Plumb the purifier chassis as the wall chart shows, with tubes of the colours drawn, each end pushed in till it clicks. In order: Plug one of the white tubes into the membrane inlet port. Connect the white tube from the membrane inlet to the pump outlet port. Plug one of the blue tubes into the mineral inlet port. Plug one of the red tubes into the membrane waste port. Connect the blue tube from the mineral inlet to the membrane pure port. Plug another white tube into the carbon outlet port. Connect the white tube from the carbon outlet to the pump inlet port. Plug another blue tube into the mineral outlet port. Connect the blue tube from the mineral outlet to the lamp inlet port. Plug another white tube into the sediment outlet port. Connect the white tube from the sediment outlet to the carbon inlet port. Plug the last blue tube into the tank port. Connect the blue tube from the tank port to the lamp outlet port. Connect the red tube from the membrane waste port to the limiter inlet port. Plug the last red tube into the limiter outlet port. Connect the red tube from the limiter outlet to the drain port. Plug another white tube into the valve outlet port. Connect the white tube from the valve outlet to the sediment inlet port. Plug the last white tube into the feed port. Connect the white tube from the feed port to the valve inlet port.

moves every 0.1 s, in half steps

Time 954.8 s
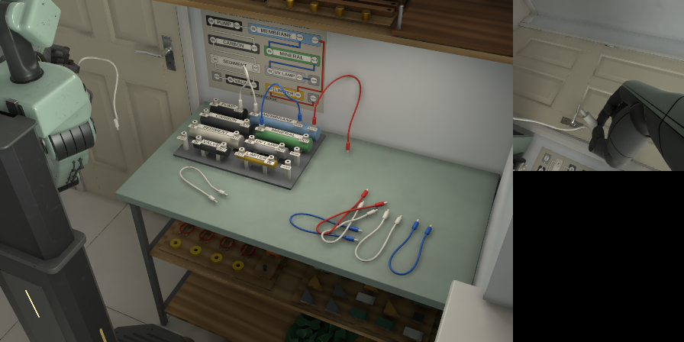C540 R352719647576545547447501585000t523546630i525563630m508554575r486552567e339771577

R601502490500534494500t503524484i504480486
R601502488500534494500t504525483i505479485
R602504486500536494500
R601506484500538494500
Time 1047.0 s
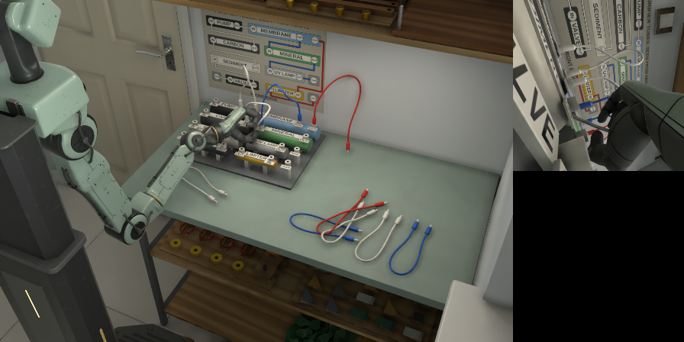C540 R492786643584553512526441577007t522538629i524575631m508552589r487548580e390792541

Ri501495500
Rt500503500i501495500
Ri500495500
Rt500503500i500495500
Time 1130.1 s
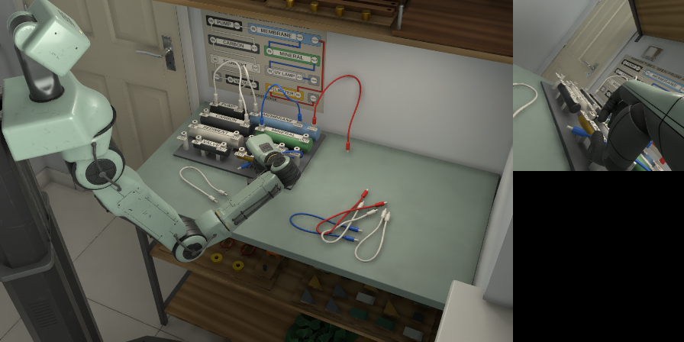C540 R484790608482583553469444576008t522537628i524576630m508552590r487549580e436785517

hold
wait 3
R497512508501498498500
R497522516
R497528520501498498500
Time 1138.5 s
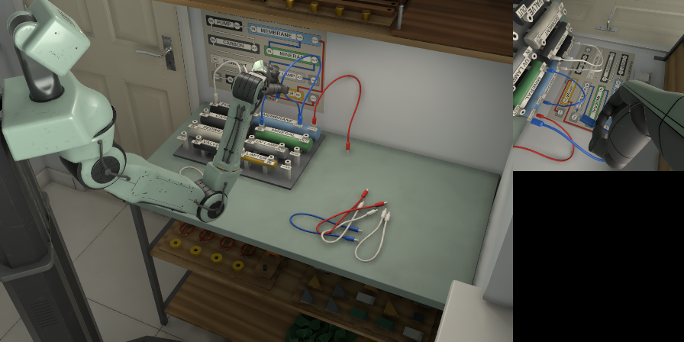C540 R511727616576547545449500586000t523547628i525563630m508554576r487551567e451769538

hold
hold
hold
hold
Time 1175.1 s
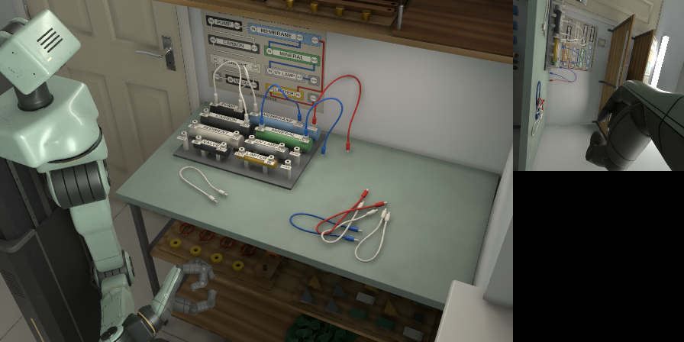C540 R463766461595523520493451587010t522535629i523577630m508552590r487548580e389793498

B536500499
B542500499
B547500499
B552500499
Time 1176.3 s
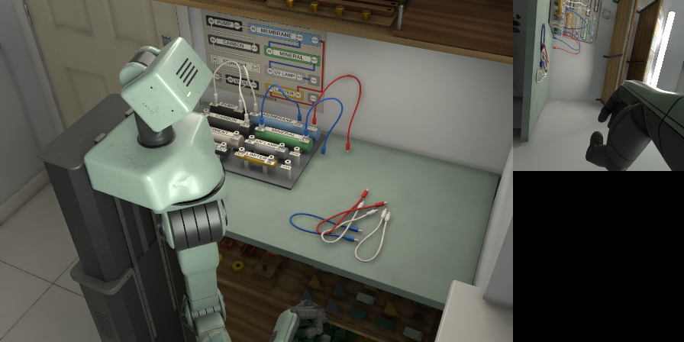C540 R528766426595523520493451587010t522535629i523577630m508552590r487548580e451793465

B554500500
B550500499
B544500499
B538500500
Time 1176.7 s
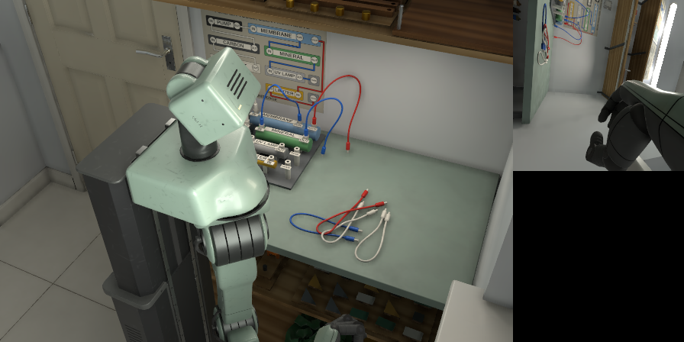C540 R546766416595523520494451587010t522535629i523577630m508552590r487548580e471793454

B532500500
B524500500
B517500500
B509500500
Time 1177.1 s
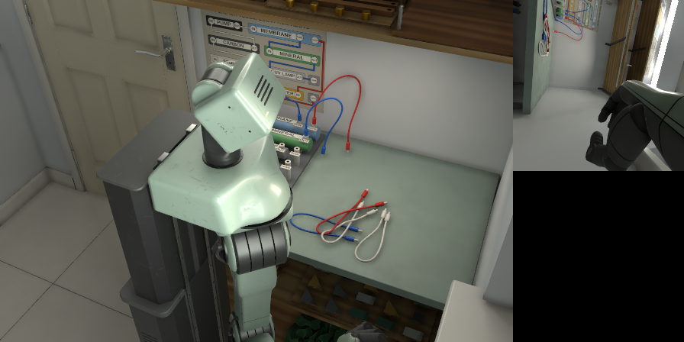C540 R555766412595523520494451587010t522535629i523577630m508552590r487548580e481793449

B503500501
B500500505
B500500510
B501500515
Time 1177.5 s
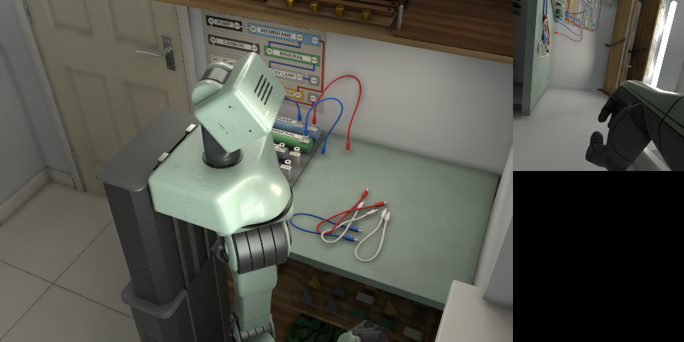C540 R555766413595523522492451587010t522535629i523577630m508552590r487548580e482793449

B501500519
B501500524
B502500529
B503500534
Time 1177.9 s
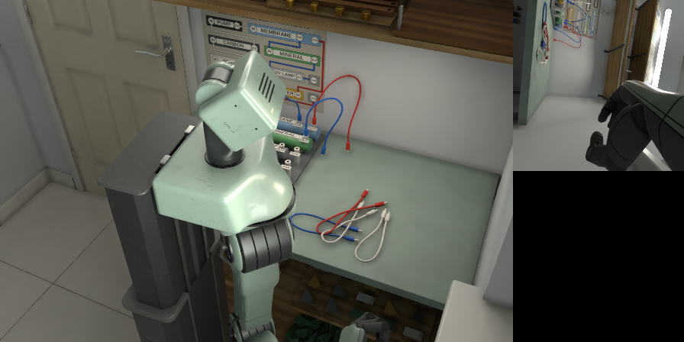C540 R558766420593523529485451586010t522535629i523577630m508552590r487548580e481793449

R502500501 B503500538
B503500542
B503500546
B503500550
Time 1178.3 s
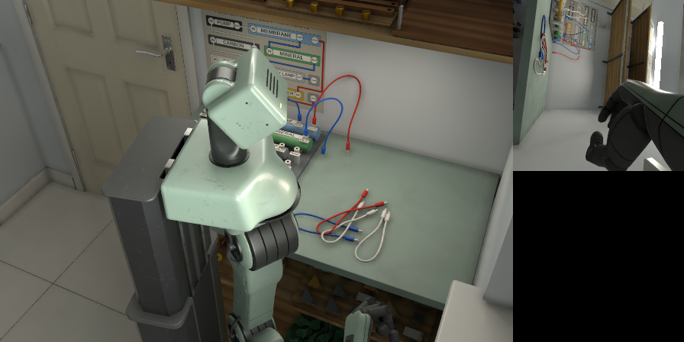C540 R561766431588523541474451583010t522535629i523577630m508552590r487548580e481793450

B503500553
B504500556
B504500559
B504500562
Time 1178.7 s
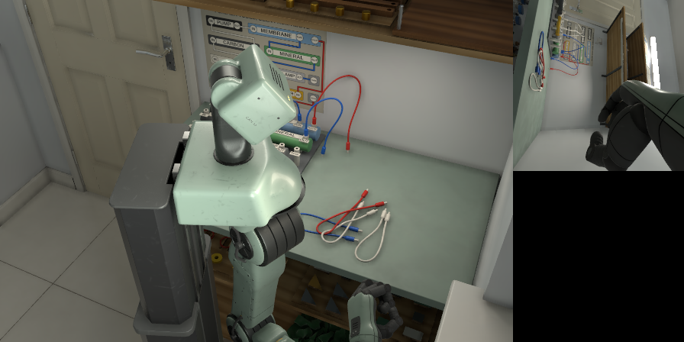C540 R563766447580523556460451577010t522535629i523577630m508552590r487548580e481793451

B504500564
R499500502 B505500566
B505500567
B505500569
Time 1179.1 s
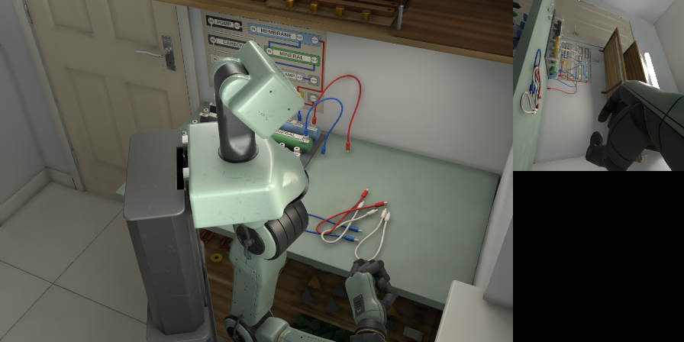C540 R561766465567523571445451568010t522535629i523577630m508552590r487548580e480793453

B505500570
B505500570
B505500570
B505500570
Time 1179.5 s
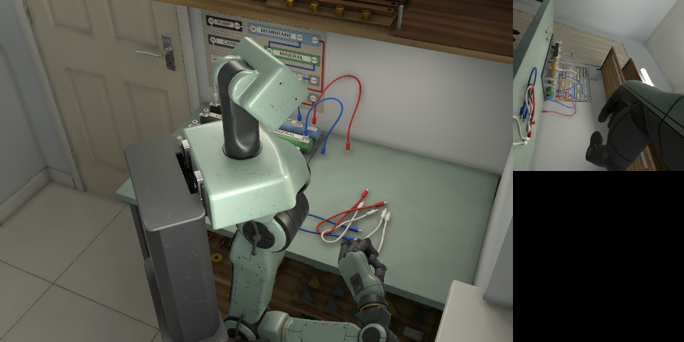C540 R555766483550523584432451554010t522535629i523577630m508552590r487548580e479793454

B504500570
B504500568
B505500567
B505500565
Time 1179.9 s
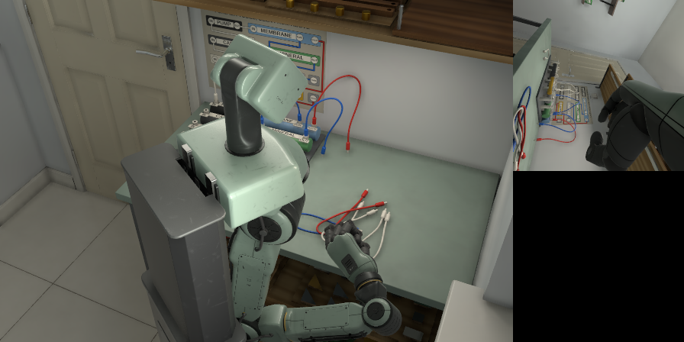C540 R546766499532523592422451539010t522535629i523577630m508552590r487548580e477793455

B505500564
B504500562
B504500559
B504500555
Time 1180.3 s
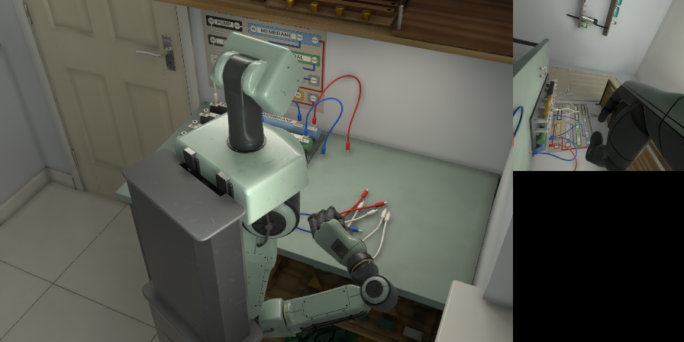C540 R535766512514523596416451524010t522535629i523577630m508552590r487548580e476793455

B504500552
B503500549
B503500545
B503500541
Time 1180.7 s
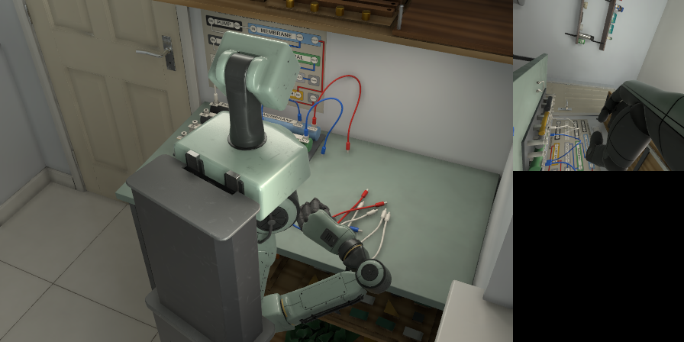C540 R525766520500523597414451511010t522535629i523577630m508552590r487548580e475793455

B503500537
R503500499 B503500532
B502500527
B501500523
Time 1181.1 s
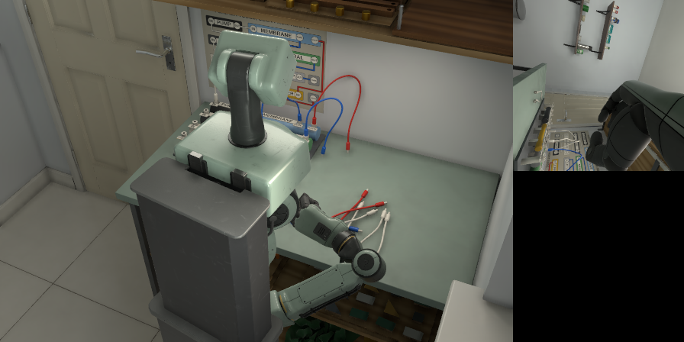C540 R519766525491523597413451503010t522535629i523577630m508552590r487548580e474793456

B501500518
B501500513
B501500508
hold
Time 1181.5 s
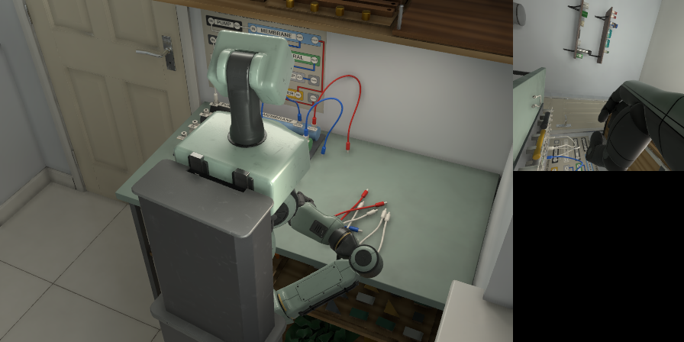C540 R516766526487523596413451500010t522535629i523577630m508552590r487548580e474793456

hold
hold
R500504500
R500518500e500518500
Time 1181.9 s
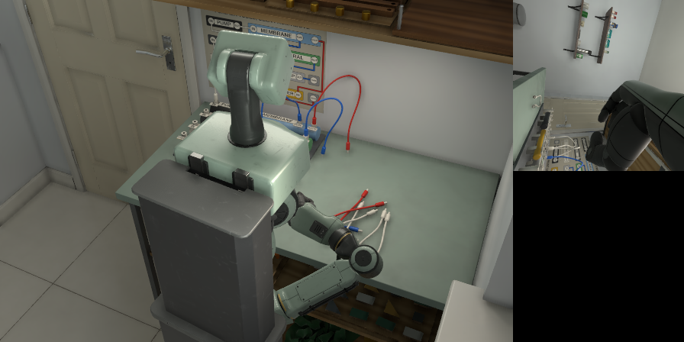C540 R516766526487523596413451500010t522535629i523577630m508552590r487548580e474793456

R500536500e500536500
R500544500e500544500
R500544500e498542499
R500540500e500542500
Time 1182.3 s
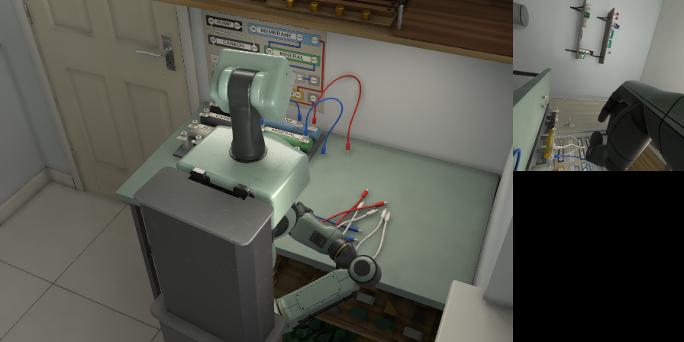C540 R516776526487523597413451500010t522535629i523577630m508552590r487548580e473802456

R500526500e504534501
hold
hold
hold
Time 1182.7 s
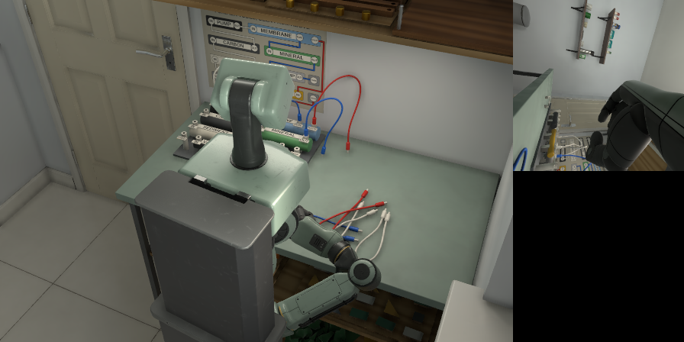C540 R516778526487523597413451500010t522535629i523577630m508552590r487548580e474806456

hold
R507504517
R513506536
R520506551
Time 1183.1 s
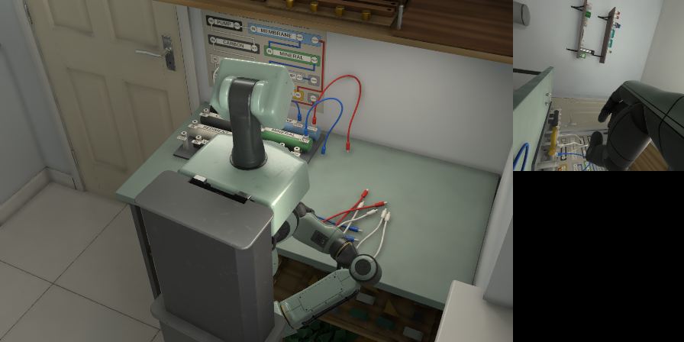C540 R518779531487523596413451500010t522535629i523577630m508552590r487548580e476806455

R528508560
R533510575501500498500
R538512585499498496500
R542512593498498495500
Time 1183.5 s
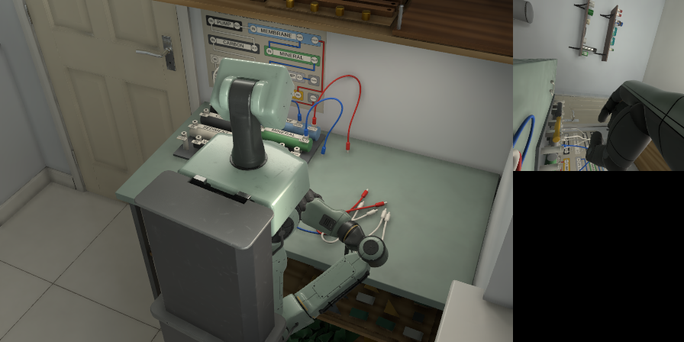C540 R525781548486524596412452499010t522535629i523577630m508552590r487548580e489808458

R543512595498498495500
R544510593498498493500
R546510594499496491500
R545512596498494489500
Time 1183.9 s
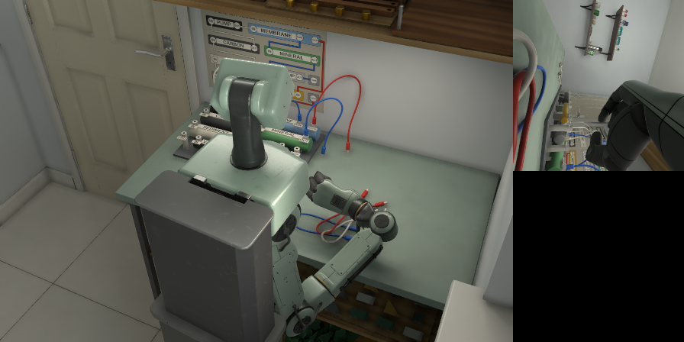C540 R535784569483526595410457496010t522535629i523577630m508552590r487548580e506806469

R545512596496494486500
R545510596497494484500
R546510594496492482500
R545510596496490482500
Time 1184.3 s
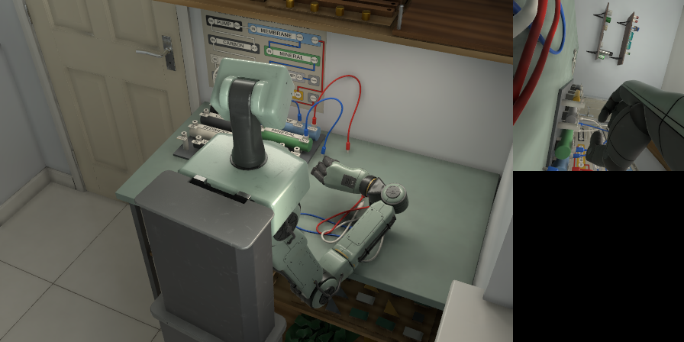C540 R544787590480530593406468490010t522535629i523577630m508552590r487548580e522800485

R545510596496490480500
R540510592496490480500
R534510586496490482500
R526508572499492485500
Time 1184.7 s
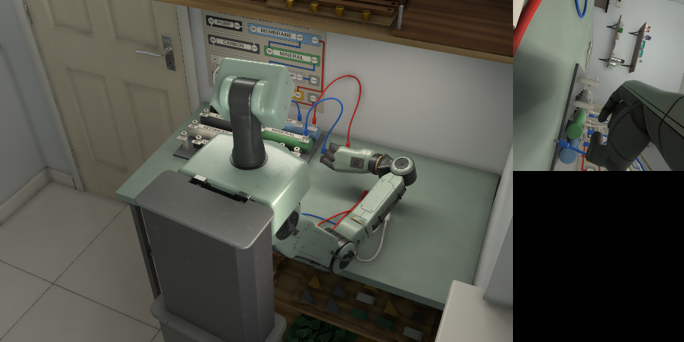C540 R552790610476535591404480482010t522535629i523577630m508552590r487548580e536787503

R517508561499494489500
R508506545498498493500
R502504532
R500502517
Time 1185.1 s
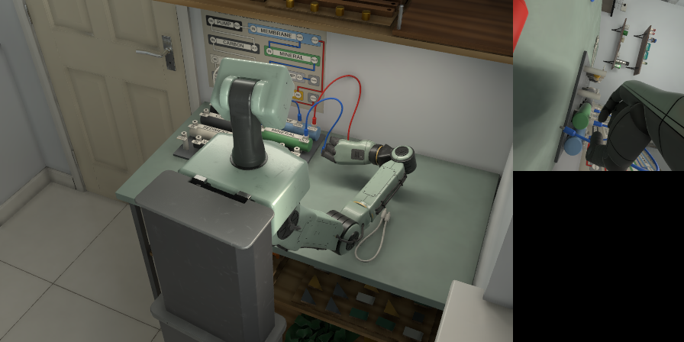C540 R554791619475536590403484480010t522535629i523577630m508552590r487548580e540779512

hold
R502500501
R500500500
hold
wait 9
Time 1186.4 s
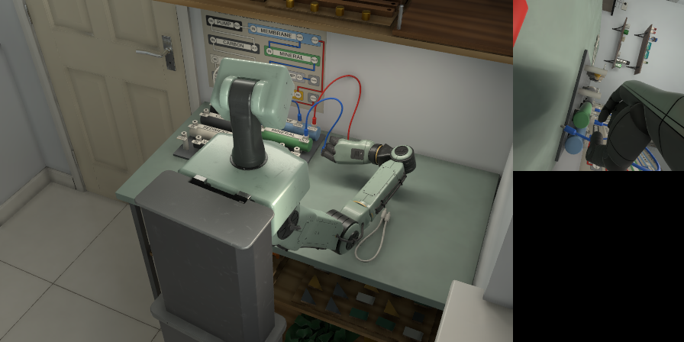C540 R554791619476536590403484481010t522535629i523577630m508552590r487548580e540779512

R480518540492504499500t500501500i500499500
R461534577484508499500
R459532577479510499500
R471524553481512500500
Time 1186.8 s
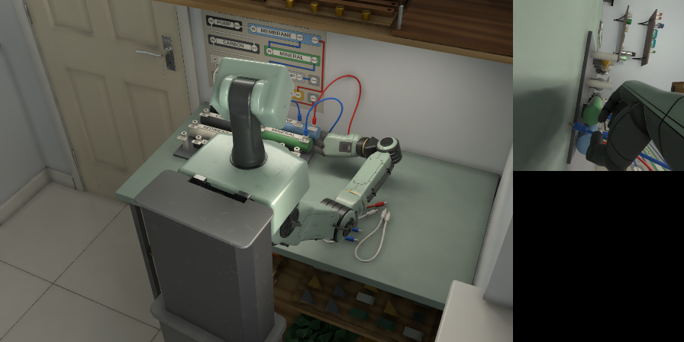C540 R547798632481547586402482488009t522536629i523576630m508552590r487548580e538775519

R484514535489508501500
R493508527
hold
R498504506
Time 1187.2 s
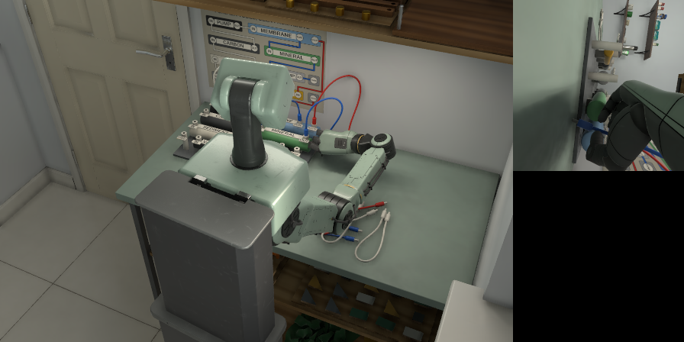C540 R546800637483549585402482491009t522536629i523576630m508552590r487548580e537772523

hold
hold
hold
R500500500498500499500
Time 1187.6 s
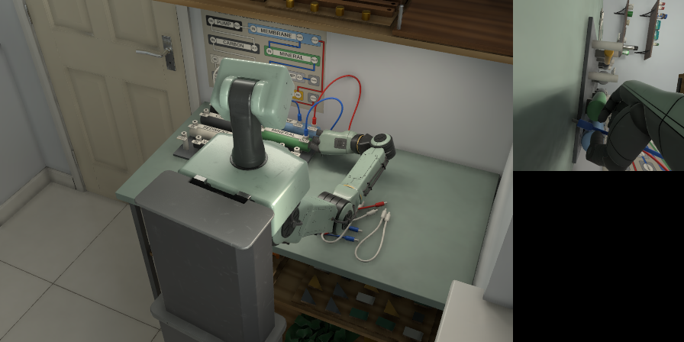C540 R546800637483549585402482491009t522536629i523576630m508552590r487548580e537772523

hold
R501500504t500503500i501497500
R499502510t500504500i501495500
R499502510
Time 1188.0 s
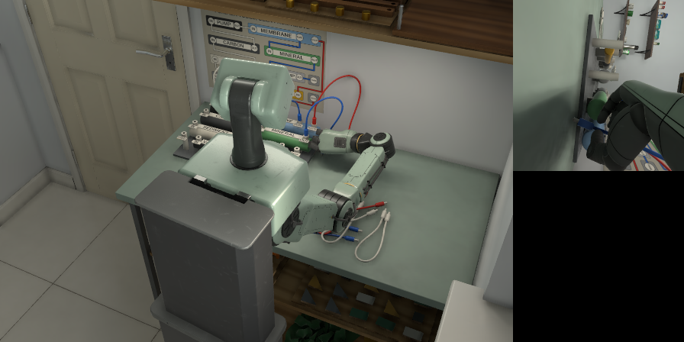C540 R546800638483550585402482491004t522539629i524573631m508552590r487548580e537771524

Rt500502500i500495500
Ri500495500
R500500500t499502500i500495500
Rt500504500i501495500
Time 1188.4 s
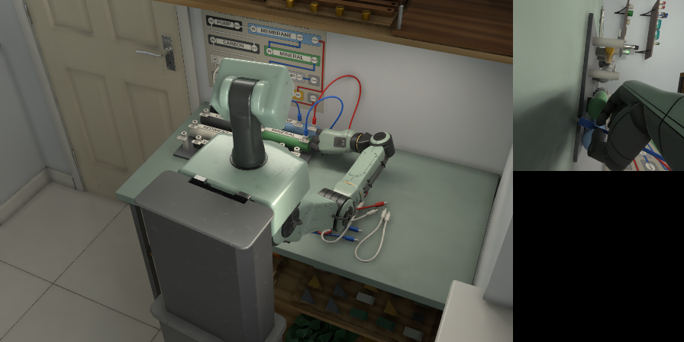C540 R546800638483550585402482491000t522541629i525567631m508552590r487548580e538770525

Rt500504500i501495500
R500498500t500505500i500495500
R501494496t500505499i500495499
R503486492t500506499i501494498
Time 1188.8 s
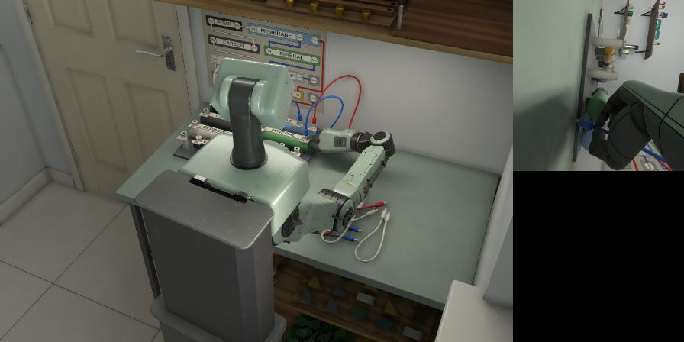C540 R546799638483550585402482491000t522544630i525564632m508552590r487548580e538771524

R504480489t501510494i502490494m500500498r500500499
R505474487t503519488i504482488m500500496r500500496
R505470485t504526482i505476481
R504468482t504525483i505477483m500500496r500500496
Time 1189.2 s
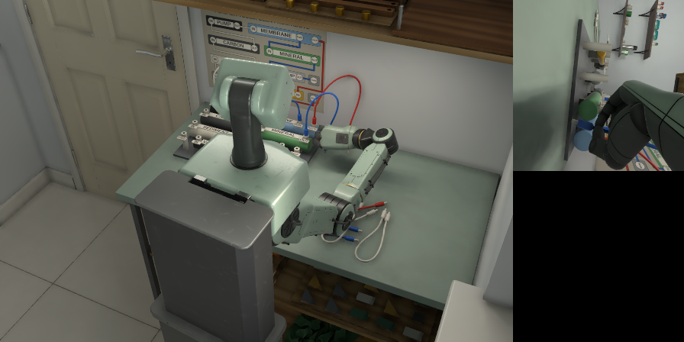C540 R547793635483550585402482491000t523546629i526562630m508552586r487548576e538773522

R502472482m500500496r500500497
R500480487m500500496r500500497
R499490496m500500496r500501497
Rm500500496r500501497
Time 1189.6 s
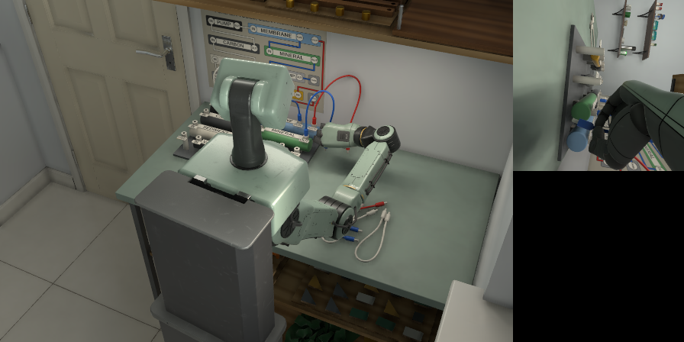C540 R547790633483550585402482491000t523546629i526562630m508552580r487549572e537774521

R500500500m500500496r500501497
Rm500501497r500501497
hold
Rm500502498r500501498
R501496498r500502499
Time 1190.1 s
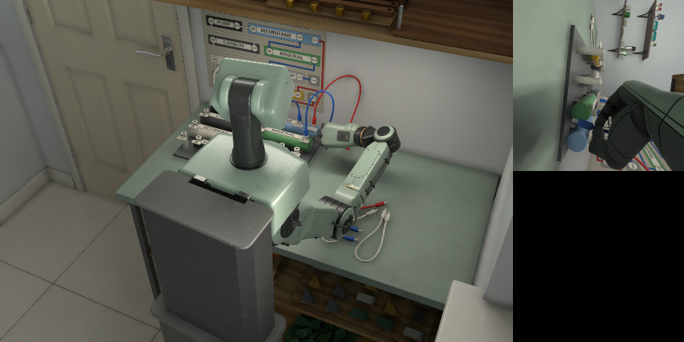C540 R547790632483550585402482491000t523546629i526562630m508554576r487550568e538774521

R500488494
R498480487
R496474482
R491470478
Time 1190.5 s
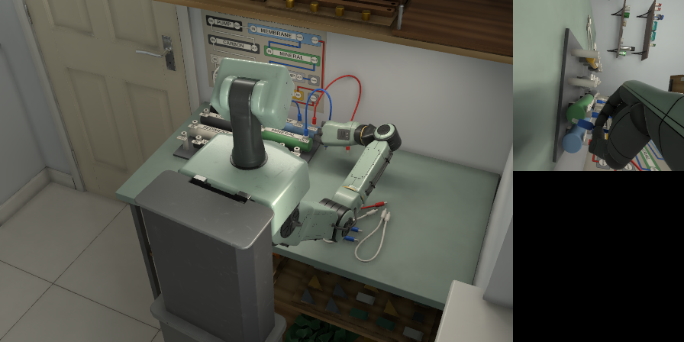C540 R547786630483550585402482491000t523546629i526562630m508555575r487552568e537776519

R484464473500502500500
R476460471500508500500
R465462467498514499500
R456464468496518499500
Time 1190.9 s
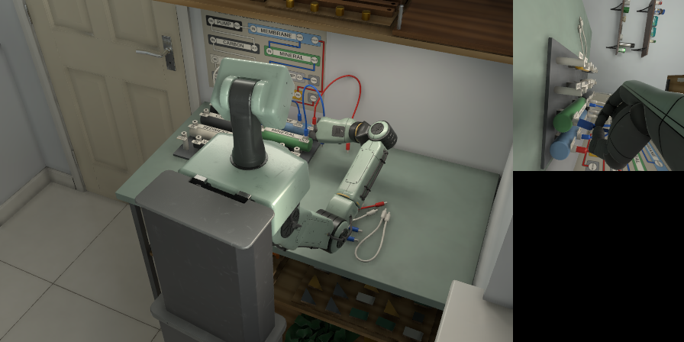C540 R542778623489551585402483497000t523546629i526562630m508555575r487552568e532782514

R448468472494524498500t504525484
R443474474492528497500
R443480481492530497500
R445482487494534498500
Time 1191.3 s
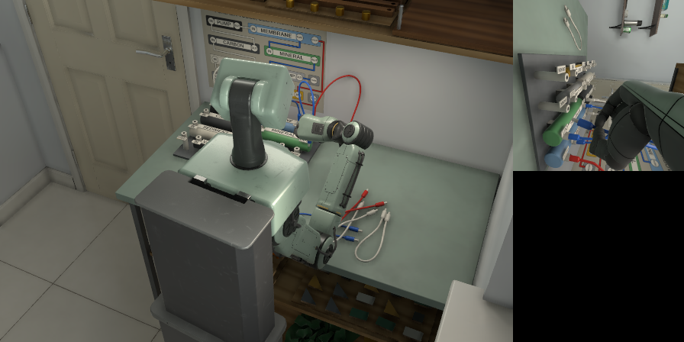C540 R531772618508556583403486519000t521545629i525563632m508555575r487552568e522791508

R446486492494534498500t505526483i505477481
R449490495492534497500
R454492499492534497500
R455494501492534497500
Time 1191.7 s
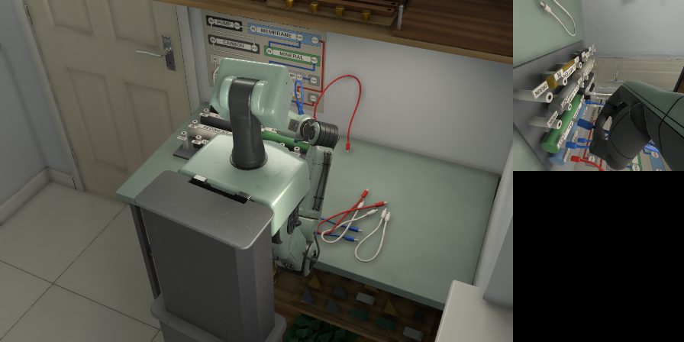C540 R521769616530560574411489545000t521545629i525563632m508555575r487552568e511795506

R456494504492534497500
R459496507493534496500
R461498510493534496500
R461498510492534497500
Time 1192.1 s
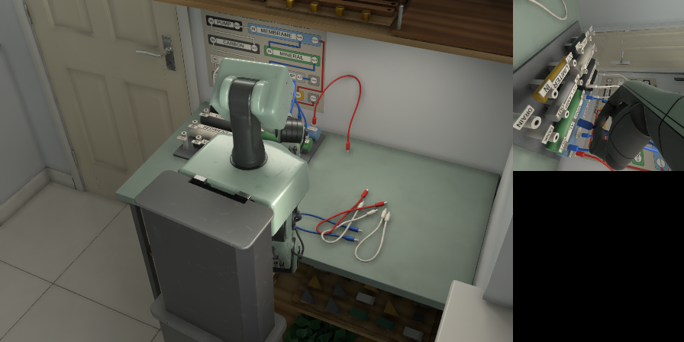C540 R513769617549563560426494567000t521545629i525563632m508555575r487552568e501795509

R462500512492534497500
R463500517493534496500
R464500519493534496500
R463502521491536497500
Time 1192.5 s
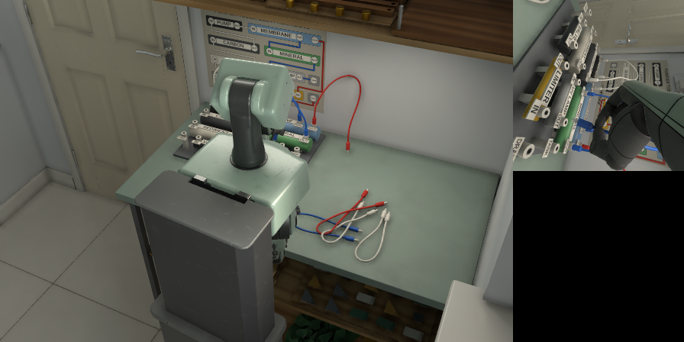C540 R505769620564565541446500584000t521545630i525563632m508555575r487552568e490792515

R466504524491536497500
R468504527493534496500
R468506531493534496500
R470506538491534497500
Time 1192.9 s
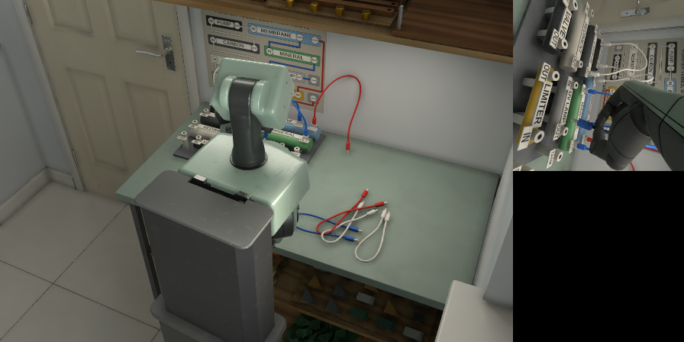C540 R498770625574565518471506595000t521545630i525563632m508555575r486552568e480784524

R472508543492534497500i505477482
R475512548492532497500
R479514550494526498500
R485516550496518499500
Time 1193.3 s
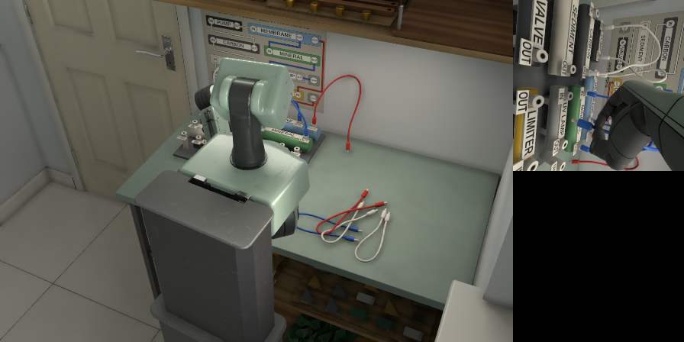C540 R493772634577564496495513599000t521545630i525562631m508555575r486552568e473771535

R491518544496512499500
R496518537498506499500
R497518527
R500516517
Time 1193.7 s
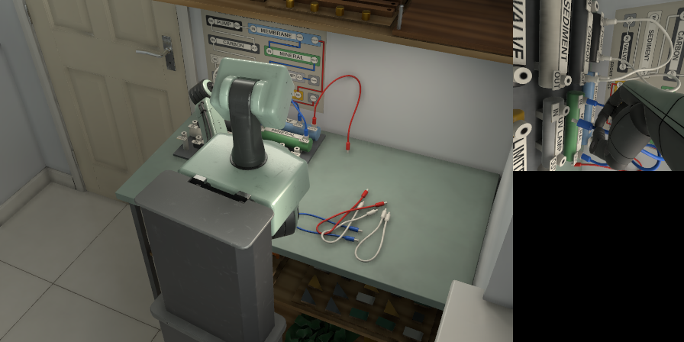C540 R491776642577563489502515599000t521545630i525562631m508555575r486552568e471763541

R501508509
hold
R502500501
hold
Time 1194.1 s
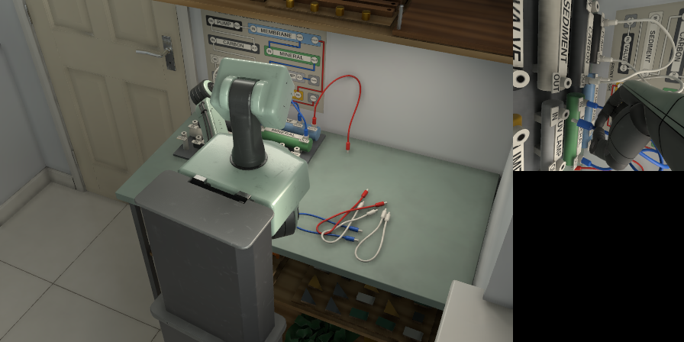C540 R491777643577563490501514599000t521545630i525562631m508555575r486552568e471763541

hold
R490508499499502508500
R482514498499504516500
R488510498498502512500
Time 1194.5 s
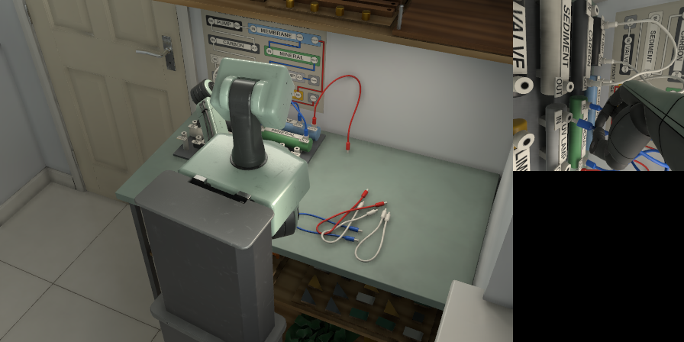C540 R489779643573568489502515599000t521545630i525562631m508555575r486552568e471762542

R498506499
R504504501
R506504502
R505504504
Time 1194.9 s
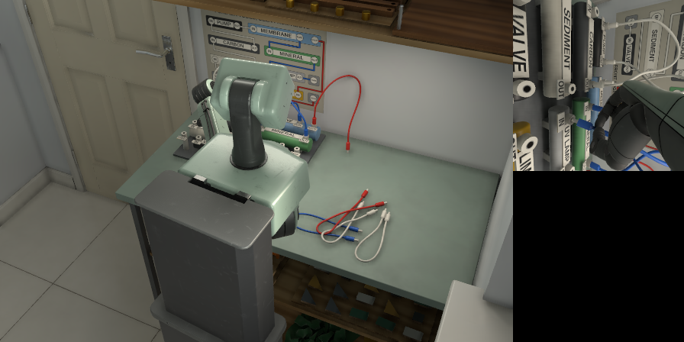C540 R490780643571569488502515599000t521545630i525562631m508555575r486552568e472762542

R507504504
R508502503
R506502502
R504502501
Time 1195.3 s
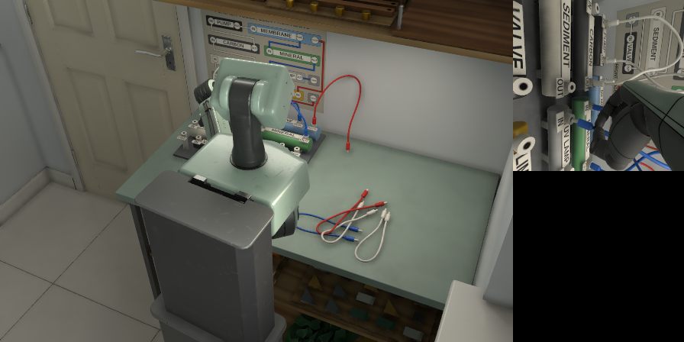C540 R491781643571569488502515599000t521545630i525562631m508555575r487552568e472762542

R504502501
R502502501
R500502500
hold
